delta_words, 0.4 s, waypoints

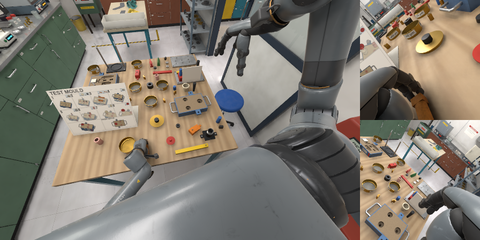R 161 234 370, 0 100 0, -37 0 93, 96, tips 17 -13 122, 29 106 123, 6 107 125, -13 40 67. L -206 718 227, 0 100 1, 28 1 -96, 69, tips 17 -2 124, 27 -87 125, 6 -87 124, -13 -40 65. Base. Head -22 58. Camera 1592, 0 85 52, 100 0 0

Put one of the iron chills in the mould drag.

R right 0t500500500r500500500 L up 21 tipaway 0 close 15t500489500i500506500m500507499r500500496 B500500500 E501500
